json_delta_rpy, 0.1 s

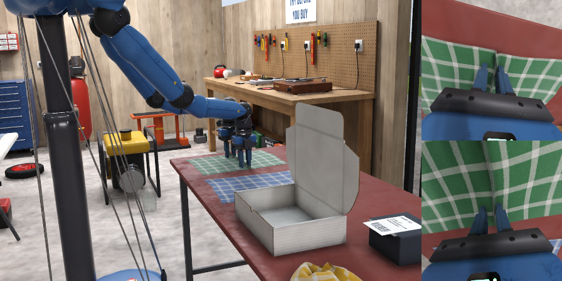R 583 -8 13, 1 0 -100, 100 2 1, 22. L 580 167 13, 0 1 -100, 100 2 0, 22. Base. Camera -41 -1682 527, 27 94 -22, 96 -29 -5

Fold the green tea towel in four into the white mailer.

{"right": {"position": {"x": 1.1, "y": -0.3, "z": 0.0}, "rotation": {"roll": -0.2, "pitch": 0.3, "yaw": 0.0}, "grip": 0.13}, "left": {"position": {"x": -0.2, "y": 0.7, "z": 0.0}, "rotation": {"roll": -0.3, "pitch": 0.3, "yaw": 0.0}, "grip": 0.12}}
